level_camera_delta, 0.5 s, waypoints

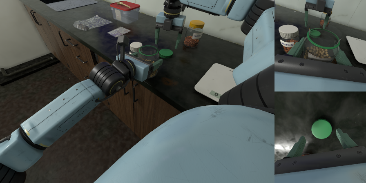R 139 303 587, 0 100 0, 89 0 -45, 88. L 46 276 420, 60 20 77, 79 0 -61, 78. Camera 363, 0 74 68, 100 0 0

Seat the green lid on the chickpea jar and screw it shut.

R504545497 L500499499500500499490
